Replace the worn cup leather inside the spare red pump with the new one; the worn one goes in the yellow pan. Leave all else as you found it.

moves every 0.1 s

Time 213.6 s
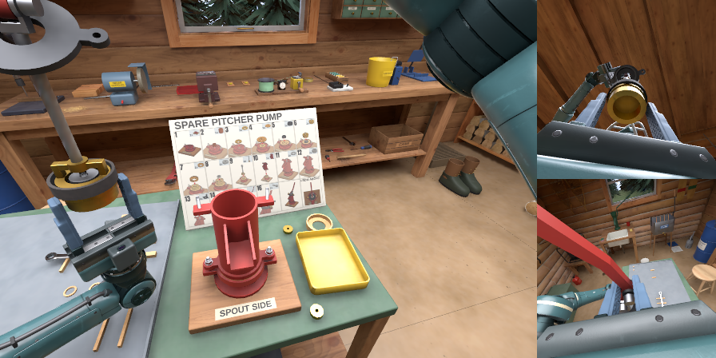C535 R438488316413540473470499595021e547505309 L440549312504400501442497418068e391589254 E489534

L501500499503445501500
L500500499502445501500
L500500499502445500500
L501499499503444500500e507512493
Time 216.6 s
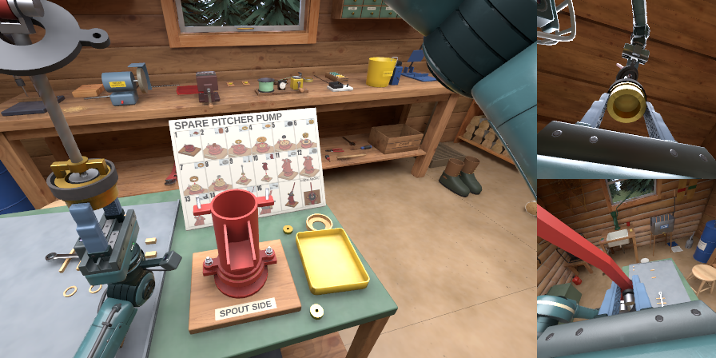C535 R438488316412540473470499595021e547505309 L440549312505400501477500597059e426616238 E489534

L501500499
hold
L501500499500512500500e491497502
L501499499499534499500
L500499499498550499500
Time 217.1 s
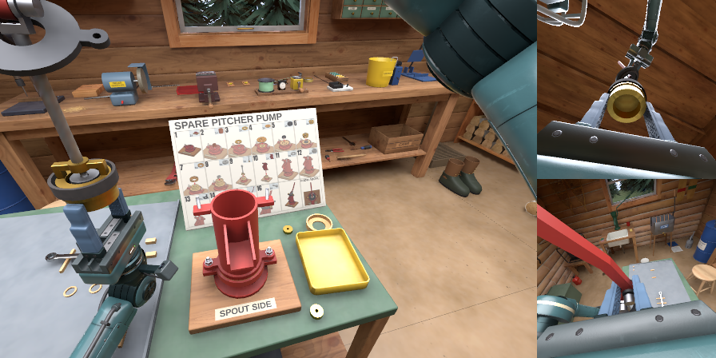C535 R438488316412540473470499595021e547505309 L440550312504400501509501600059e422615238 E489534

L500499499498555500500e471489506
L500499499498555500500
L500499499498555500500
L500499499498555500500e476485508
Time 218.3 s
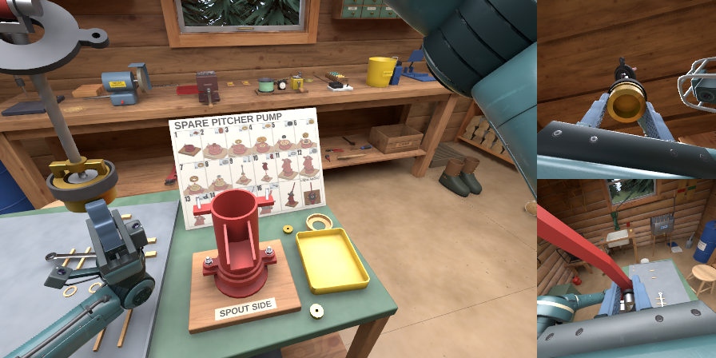C535 R438488316412540473470499595021e547505309 L440550311505400501555502417059e397598248 E489534

L500499500497555499500
L500499500497555499500
L500499500496555499500
L501499500496555499500e492486508
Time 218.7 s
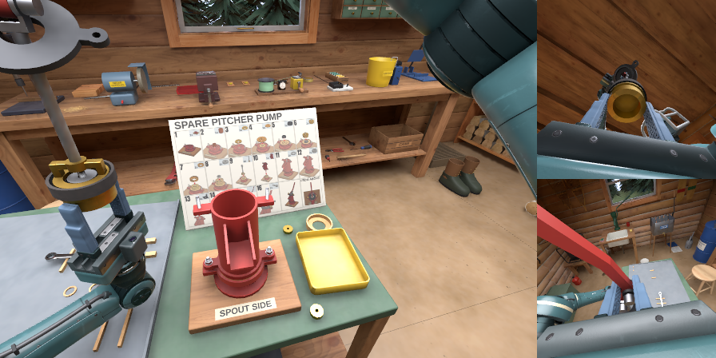C535 R438488316412540473470499595021e547505309 L440550311505400500477499403059e393593251 E489534

L501499500497555500500
L501499500497555500500
L501499499497556500500
L501499499497555500500
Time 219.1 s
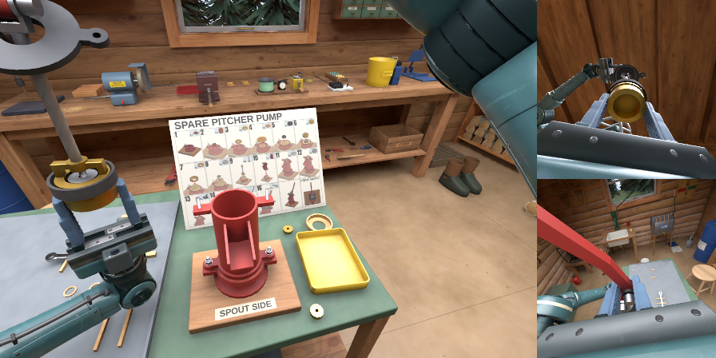C535 R438488316412540473470499595021e547505309 L440550312504400501419496442059e391588255 E489534

L500499499497555500500e494486507
L500499499497555500500
L501499499497555500500
L501499499498544500500
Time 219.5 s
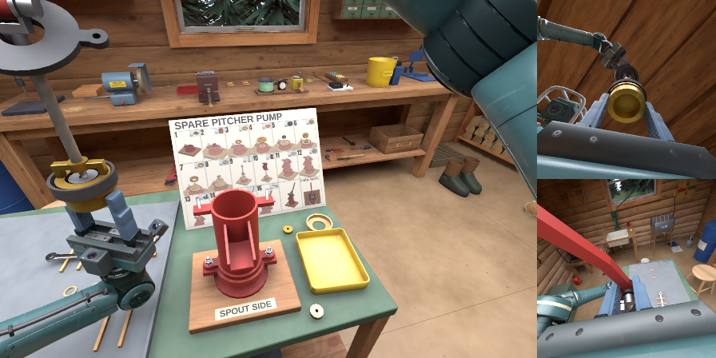C535 R438488316412540473470499595021e547505309 L440550312505400501404496528059e389583257 E489534

L500500500499522500500
L500501499
hold
hold
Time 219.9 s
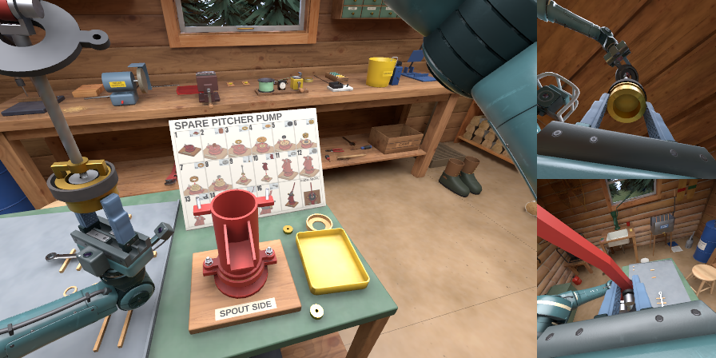C535 R438488316413540473470499595021e547505309 L440550312505400501408496538059e388582258 E489534

R502495499
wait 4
L500500499501500499510
L500500499501500499509
L501500500500500500500
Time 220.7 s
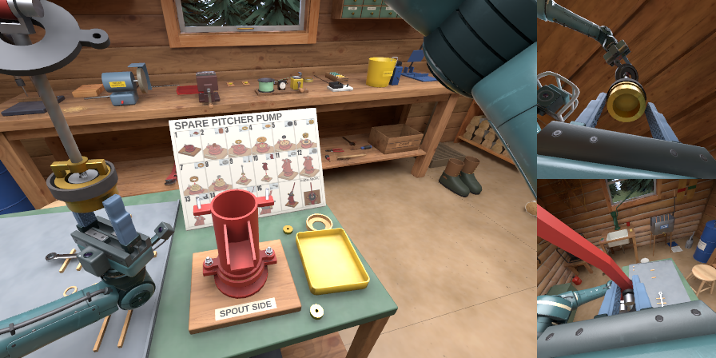C535 R438488316412540473470499595021e548505309 L440551311504400501408496538068e389582258 E489534

hold
L501498499
L501497499
L500497499501489500500
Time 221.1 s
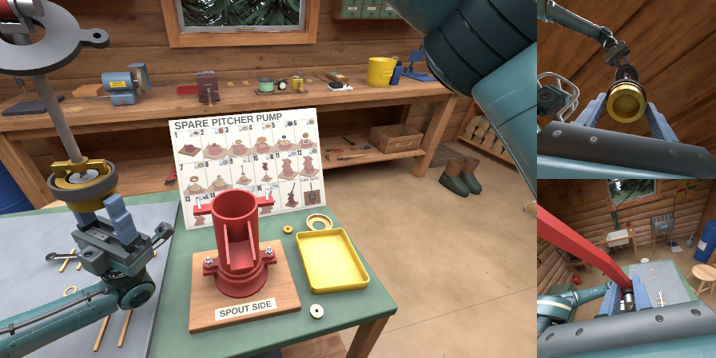C535 R438488316412540473470499595021e548505309 L440550312505400501408496538068e389582258 E489534

L500498499502469500500e501503498
L501499499502455500500
L501500499502450500500
L501500499502449501500
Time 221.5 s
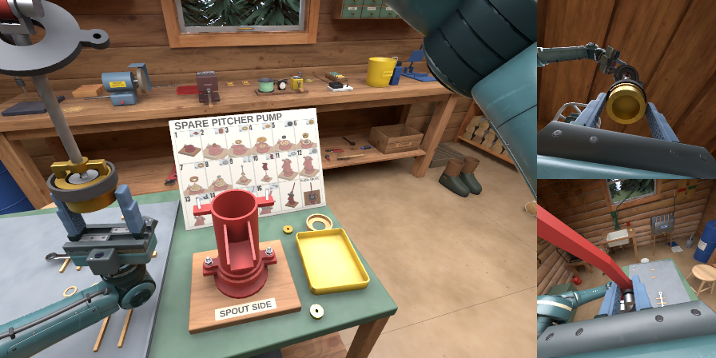C535 R438488316412540473470499595021e548505309 L440550312504400501402496482068e390585256 E489534

L501500499503449501500e503508495
L501499499503449501500
L500499499503450500500
L500500499502450500500
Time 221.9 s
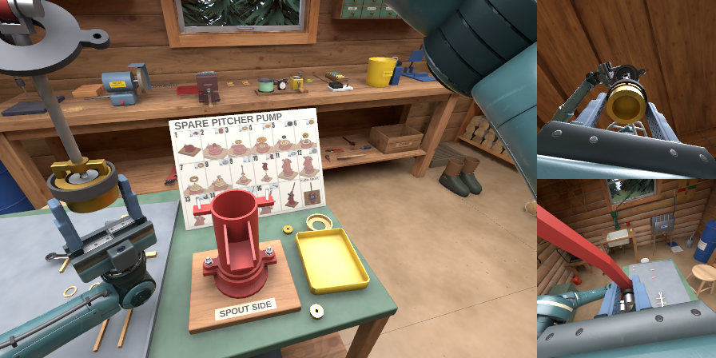C535 R438488316412540473470499595021e548505309 L440550312505400501434496425068e391589253 E489534

L501500499502449501500e505510494
L501500500502449501500
L500499500503450500500
L501500499503450500500
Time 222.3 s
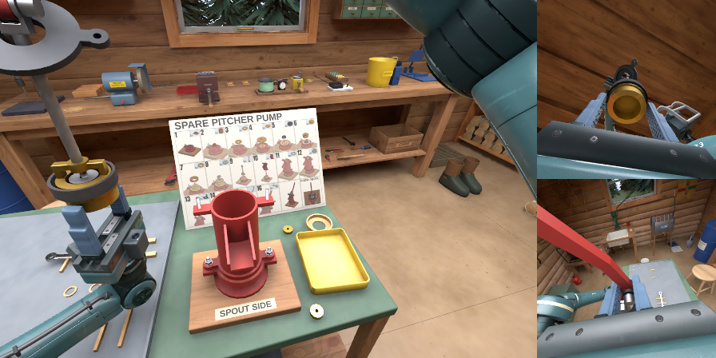C535 R438488316413540473470499595021e548505309 L440550312504400501512500401068e394594250 E489534

L501500499502449501500e506510493
L501500499502449501500
L500499499502450501500
L500500499502461500500
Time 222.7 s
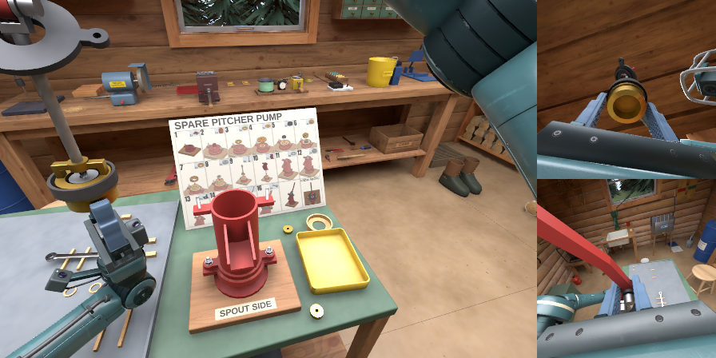C535 R438488316413540473470499595021e547505309 L440550312505400501576503435068e398599247 E489534

L501500499501480500500
hold
hold
L500499499500501500480
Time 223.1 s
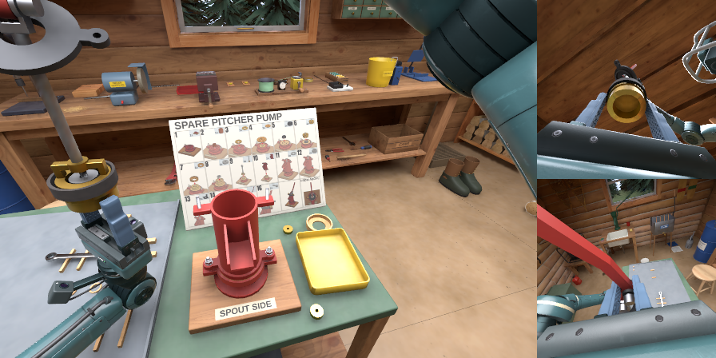C535 R438488316413540473470499595021e547505309 L440550312505400501586503450068e399601246 E489534

hold
hold
hold
hold
hold
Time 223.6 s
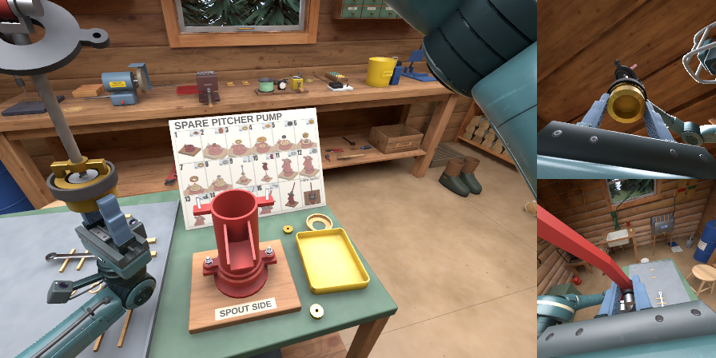C535 R438488316412540473470499595021e547505309 L440550312505400501586503449058e399601246 E489534

L501499499500503500500
L501499499499522500500
L501499499498542499500e490488508
L500499499498551499500
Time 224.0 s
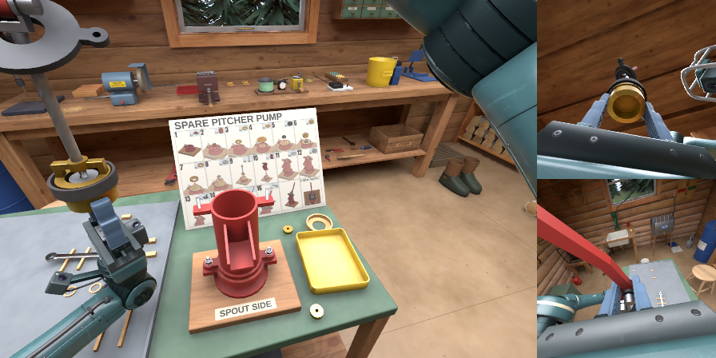C535 R438488316412539473470499595021e548505309 L440550312504400502566502425058e397598248 E489534

L500498499498553500500
R501498499499500500500 L500498500498553500500
L500498499498553500500e492486509
L501497499498553500500
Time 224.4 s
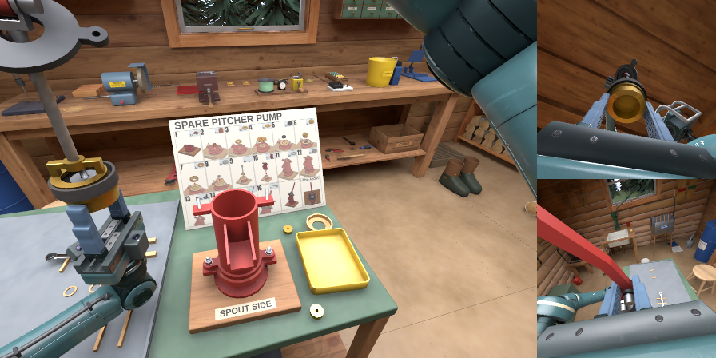C535 R438488316412540473470500595021e547504309 L440550312505400501504499400058e393593251 E489534

L501497499498553499500
L501498499497553499500
L501498499498553500500e494487508
L500498499498553500500
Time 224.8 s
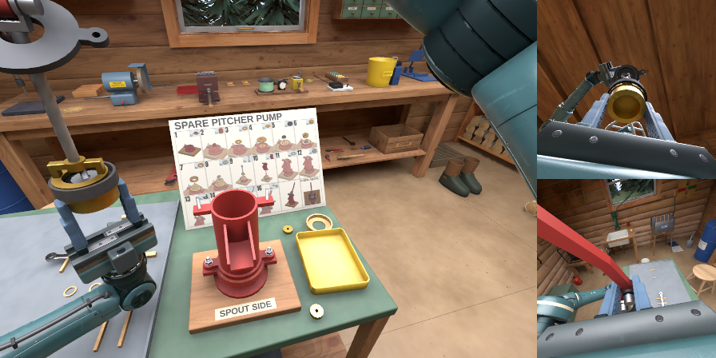C535 R438488316412540473470500595021e547505309 L440550312505400501425496434058e391588254 E489534

L500498500498553500500
L501498500497553499500
L501497499497553499500e496488508
L501498499498554500500
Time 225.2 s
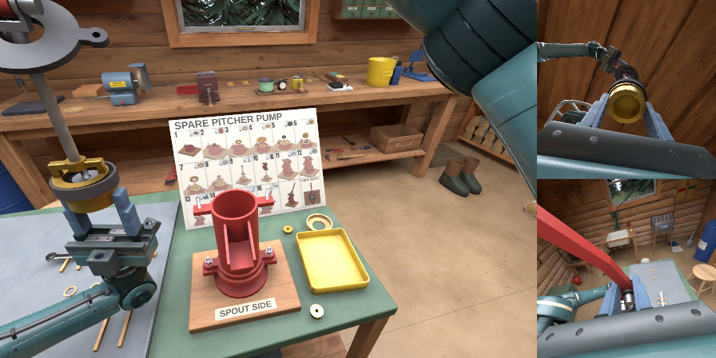C535 R438488316412540473470500595021e547505309 L440550312504400502400496507058e389584257 E489534

L500498499498550500500
L500499499499531500500
L501500499500511500500
L501500499500502500500
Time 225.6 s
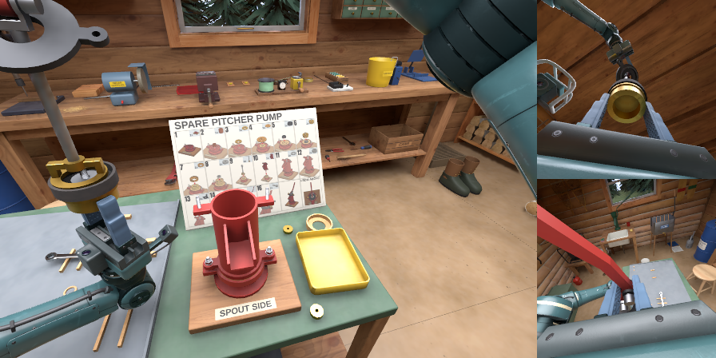C535 R438488316412540473470500595021e547504309 L440551312505400501415496552058e389581259 E489534

hold
hold
hold
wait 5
L501497500
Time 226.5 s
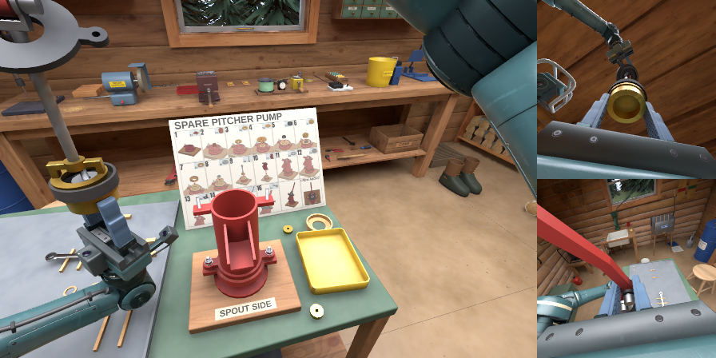C535 R438488316412540473470500595021e547504309 L440551312505400501415496552058e389581259 E489534

hold
L500497499
hold
hold
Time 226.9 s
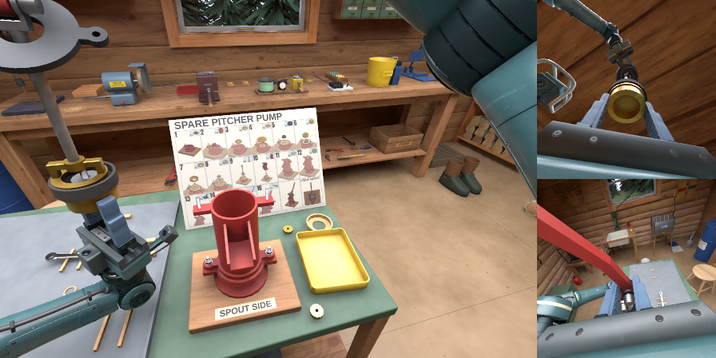C535 R438488316412540473470500595021e547504309 L440551312505400501415496552058e389581259 E489534

R502495499 L501498499
R502492499
R502488499
R502486498
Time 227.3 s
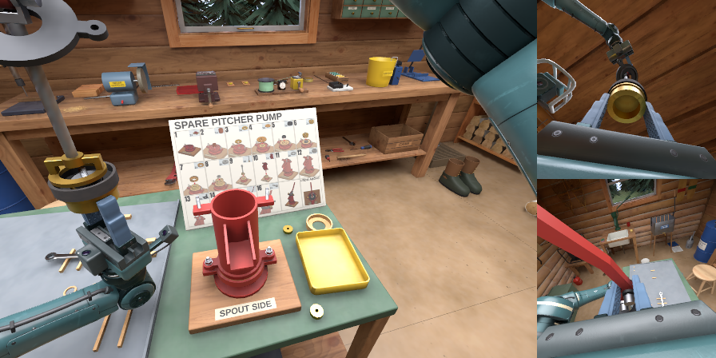C535 R439486316413540473470500595021e546504308 L440551312505400501415496552058e389581259 E489534

R503485499
R503484499
R506484501498501501500
R509485503496502501500
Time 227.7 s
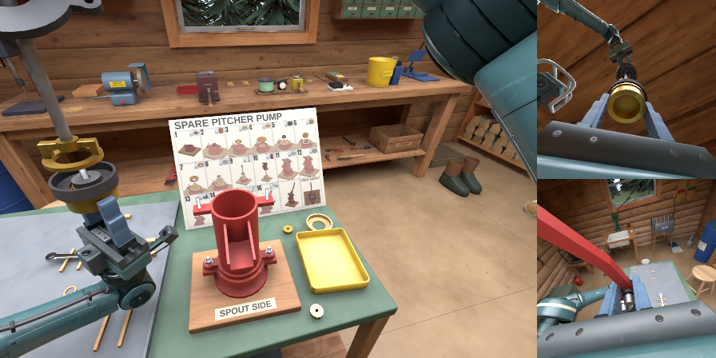C535 R440480316412540473470501595021e545501307 L440551312505400501415496552058e389581259 E489534

R515488506494504500500
R519492508493504500500
R523495511491505500500
R527496513489506500500 L501498500500499500500
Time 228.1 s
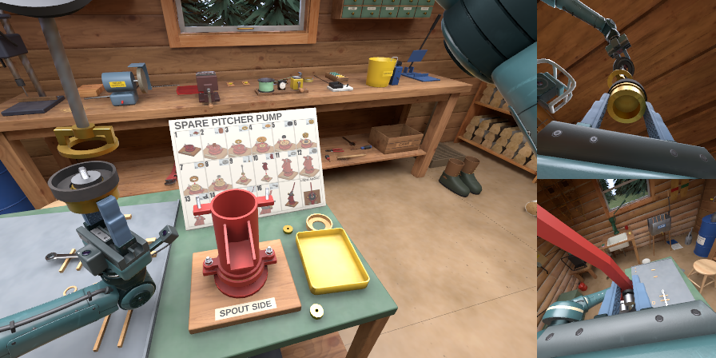C535 R447478320411538474476510597021e550501307 L440551312505400501415496552058e389581259 E489534

R532497515487508499500 L502497500500495499500
R535498517486509499500 L503496499501491498500
R537498518486509499500e531503499 L504495498501488497500
R537499518485509499500 L505495499501487497500
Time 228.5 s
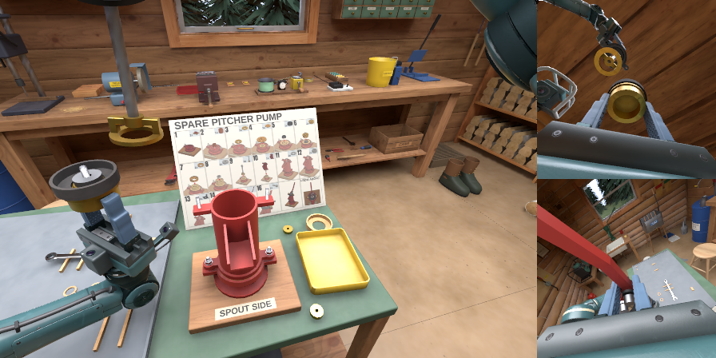C535 R461478328409536478489529595021e562503308 L441550312502400501409498542058e390583259 E489534

R536503517485509500500 L504495499501488498500
R535511517486508500500 L503496499500491499500
R532519516487508499500 Le500498502
R528525514488507499500 L501497499500499500500
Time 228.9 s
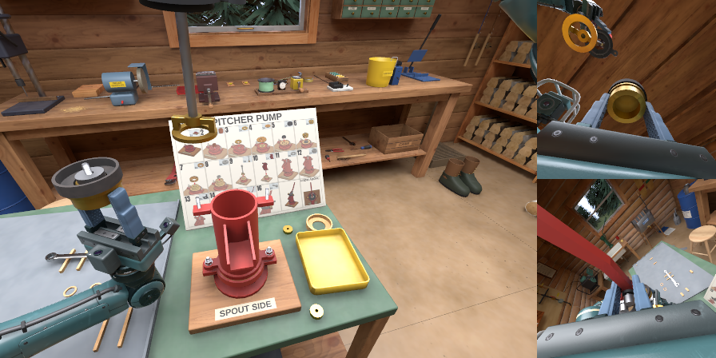C535 R475483336407533483501548588021e576508308 L442549312500400501405500530058e391584259 E489534

R523531511490505500500
R519534509492504500500
R514534506493503500500
R509532504495503500500
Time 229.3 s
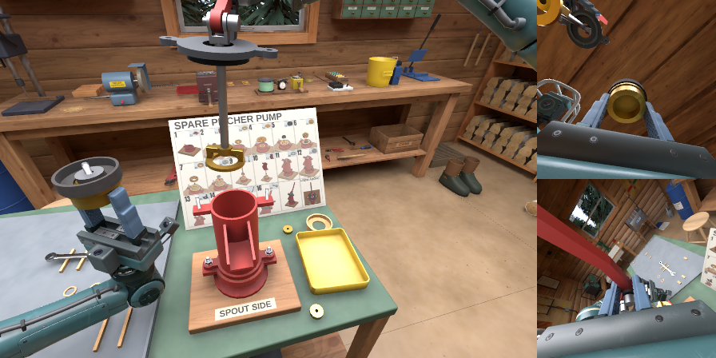C535 R484498341407533486508558581021e586517308 L442549311500400501404500530058e391583260 E489534

R505527501
R502520500e509509498
R500510499
hold
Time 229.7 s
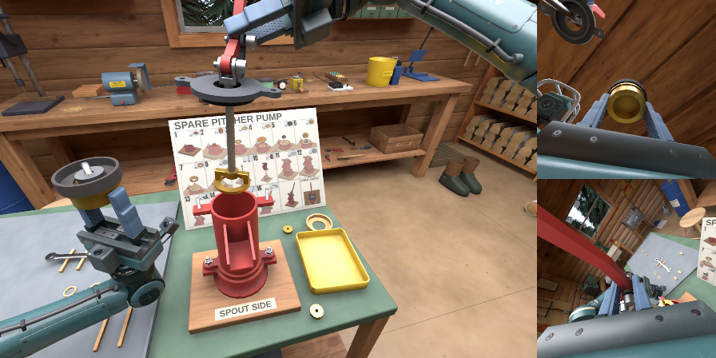C535 R485509341407533487509559580021e591522307 L442549312500400501404500530058e391583260 E489534

hold
hold
hold
hold
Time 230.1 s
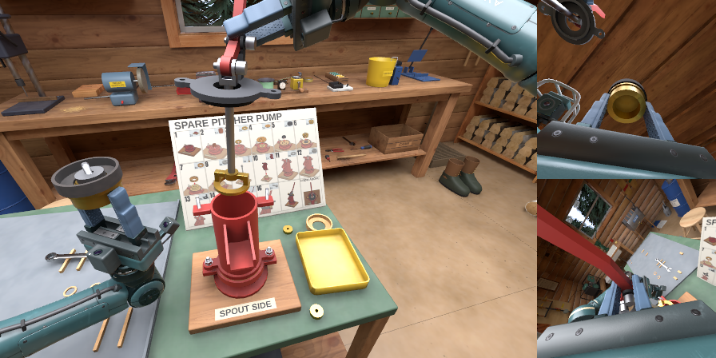C535 R485509341407533487509559580021e590522307 L442549312500400501404500530058e391583260 E489534

R501497498
hold
hold
hold
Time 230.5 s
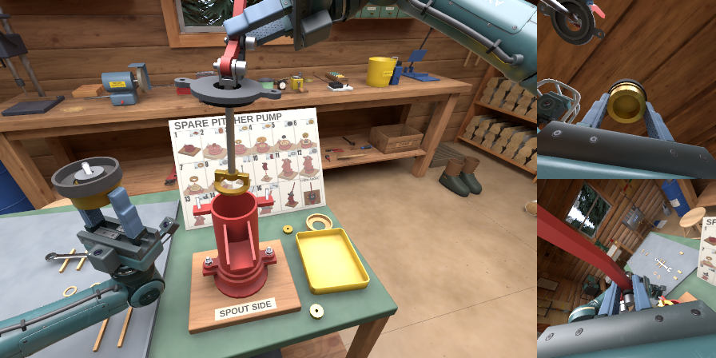C535 R485509341407533487509559580021e591522307 L442549312500400501404500530058e391583260 E489534

hold
hold
L500499499
hold
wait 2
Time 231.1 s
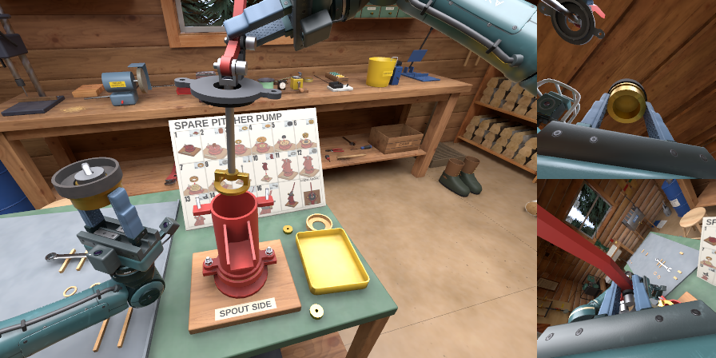C535 R485509341407533487509559580021e591522307 L442549312500400501404500530058e391583260 E489534

R500504499
R500512499
R500521499
R500527499
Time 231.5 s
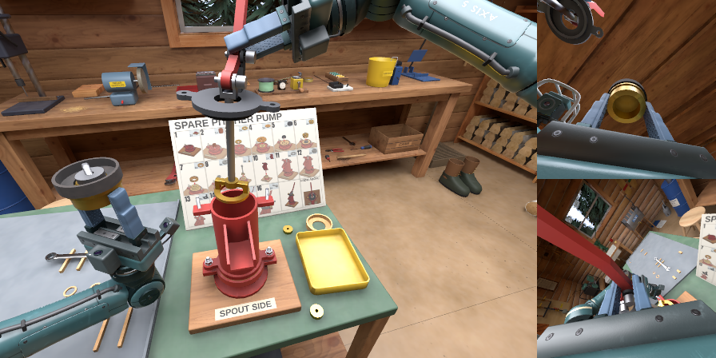C535 R484514341407533487509559580021e592525307 L442549312500400501404500530058e391583260 E489534

R500533500498500501500
R498537501498501501500
R497538501499502501500
R497538501499502501500
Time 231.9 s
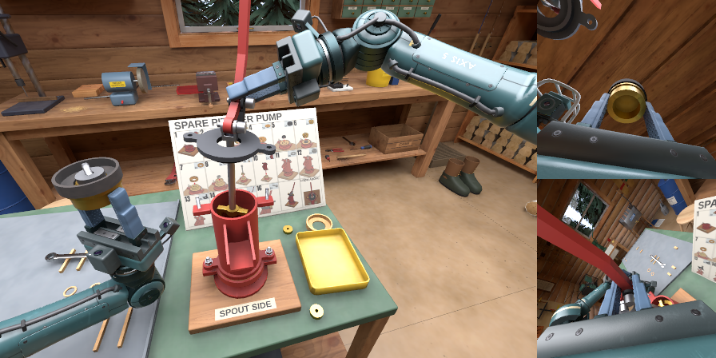C535 R483531342406533488511559580021e595533307 L442549312500400501404500530058e391583260 E489534

R498535501499502501500e503514500
R498532502e503510499
R498525502499502501500e500510501
R498518501
